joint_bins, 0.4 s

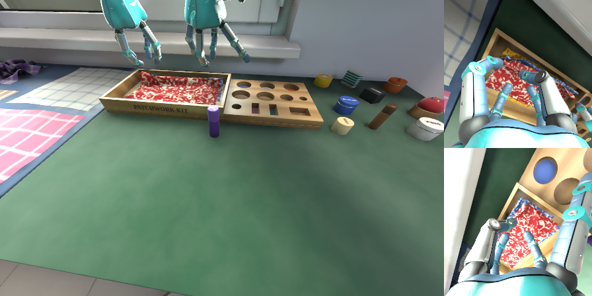R joints 105 16 -113 59 -72 59 90, 586 -41 877, 24 -7 -97, -84 49 -24, 21, tips 0 -12 123, 98 0 107, 0 23 123, -32 0 123. L joints 79 28 -68 57 -105 76 16, 631 131 872, 22 -6 -97, 86 -46 22, 21, tips 0 11 123, 40 0 123, 0 -23 123, -32 0 124. Torso joints 415. Base. Head -8 48. Camera 155 -11 1005, 66 -9 -74, -14 -99 0

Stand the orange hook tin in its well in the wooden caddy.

139 138 129 149 129 130 139 42 128 128 128 128 128 128 128 128 128 128 128 128 131 141 131 151 131 137 138 42 128 128 128 128 128 128 128 128 128 128 128 128 128 128 128 128 128 128
